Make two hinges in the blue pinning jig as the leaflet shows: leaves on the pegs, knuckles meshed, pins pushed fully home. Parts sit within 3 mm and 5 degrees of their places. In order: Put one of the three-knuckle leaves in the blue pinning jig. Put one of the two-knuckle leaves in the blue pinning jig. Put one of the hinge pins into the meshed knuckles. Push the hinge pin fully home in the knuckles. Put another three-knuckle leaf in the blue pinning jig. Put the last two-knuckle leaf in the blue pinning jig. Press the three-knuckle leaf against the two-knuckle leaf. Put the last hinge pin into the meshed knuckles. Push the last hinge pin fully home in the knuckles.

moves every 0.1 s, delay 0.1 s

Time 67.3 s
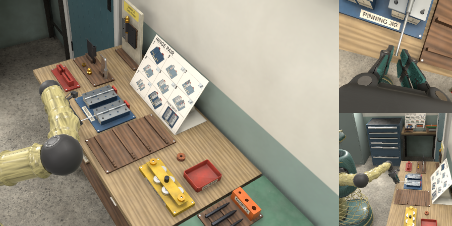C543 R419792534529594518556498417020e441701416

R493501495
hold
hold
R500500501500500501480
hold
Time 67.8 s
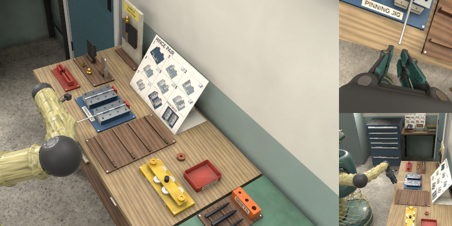C543 R414793531529594518556498417020e441701415

R500500500500500500500
hold
R500499501
R505499504
R511500507
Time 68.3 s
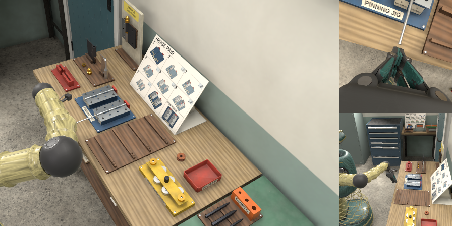C543 R414793531529594518556498417000e441701415

R518500512
R525499516e502503508
R530499520e503504509
R531499520e503505511
R527499517e502504509
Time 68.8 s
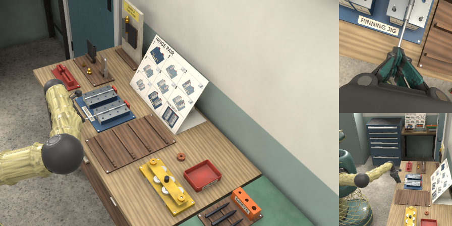C543 R426793538528594517556498417000e442702418

R521499514e502504508
R514499509
R508499506
R504500503
R502500502
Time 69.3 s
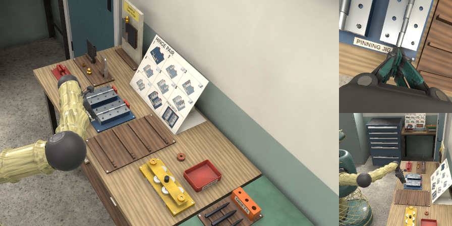C543 R436793545528594517556498417000e443704422

hold
hold
R496497497500500499512
R489491493500500499534
R483480489
R481468489500500500526e494489485
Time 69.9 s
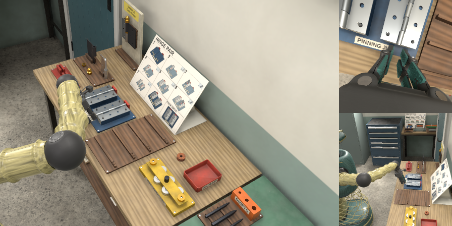C543 R434791544529594517556498417033e442702421

R481460489e493488484
R483456489500500500522e491485484
R484458490e491485486
R485464492500500501509
R490475494
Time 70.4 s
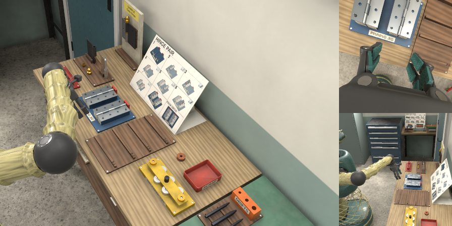C543 R425771538529594518557498418074e438695412

R494484496499500500500
R497492499
hold
hold
R500500500
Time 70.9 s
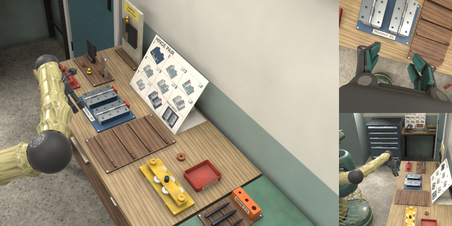C543 R422763536529594518557498418080e436692410

R499499500
R499499500
hold
hold
hold
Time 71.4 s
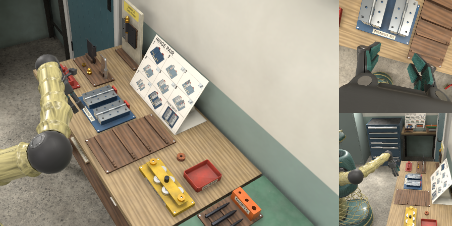C543 R422763536529594518557498418080e436692410

hold
hold
hold
hold
hold
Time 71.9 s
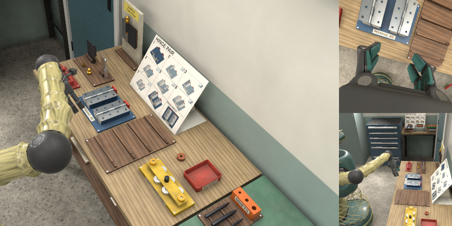C543 R422763536529594518557498418080e436692410

done
